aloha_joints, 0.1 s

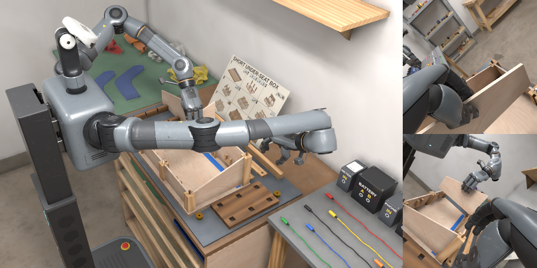R joints 87 70 -92 33 161 -115 -107, 545 -447 301, -5 31 -95, -17 93 31, 46, tips 17 16 123, 26 78 125, 6 78 125, -13 40 66. L joints 111 50 -109 103 -28 36 119, 430 -97 264, 0 -4 -100, 16 99 -4, 0, tips 17 -39 123, 24 -56 124, 6 -53 124, -13 -50 120. Torso joints 709. Base. Camera -204 -1165 1196, 42 66 -62, 84 -54 1
[1.940, 0.866, -1.900, 1.794, -0.489, 0.631, 2.068, 0.00, 0.017, -0.039, 0.123, 0.024, -0.056, 0.124, 0.006, -0.053, 0.124, -0.013, -0.050, 0.120, 1.515, 1.221, -1.607, 0.582, 2.811, -2.005, -1.869, 0.48, 0.017, 0.016, 0.123, 0.026, 0.078, 0.125, 0.006, 0.078, 0.125, -0.013, 0.040, 0.066, 0.709, 0.000, 0.000, 0.000]

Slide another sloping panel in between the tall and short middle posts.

[1.937, 0.864, -1.897, 1.788, -0.487, 0.638, 2.061, 0.00, 0.022, -0.069, 0.109, 0.023, -0.041, 0.117, 0.006, -0.041, 0.118, -0.013, -0.047, 0.119, 1.516, 1.223, -1.608, 0.586, 2.811, -2.003, -1.869, 0.48, 0.017, 0.016, 0.123, 0.027, 0.078, 0.125, 0.006, 0.078, 0.125, -0.013, 0.040, 0.067, 0.709, 0.000, 0.000, 0.000]
